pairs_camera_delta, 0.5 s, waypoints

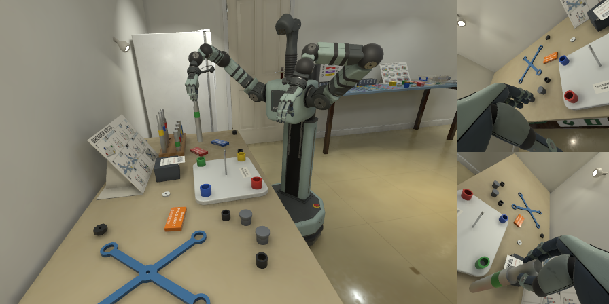R -162 -263 1079, 6 91 41, -23 41 -88, 14, tips 13 26 104, 20 52 105, 6 53 105, -9 35 47. L 225 -138 865, 5 92 40, 70 -32 64, 81, tips 13 10 103, 18 -89 104, 3 -89 105, -11 -90 102. Base. Camera 521, -5 -92 -40

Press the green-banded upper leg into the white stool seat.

R: position x=-2 y=+23 z=-33 rotation rx=-0.7 ry=-5.7 rz=-2.2 grip=-14 thumb thumb_x=+1 thumb_y=+14 thumb_z=-4 index index_x=-1 index_y=-7 index_z=-2 middle middle_x=+0 middle_y=-7 middle_z=-3 ring ring_x=+0 ring_y=+0 ring_z=+1 | L: position x=+0 y=+0 z=+0 | base forward=+0 left=+0 turn_left=+0.0
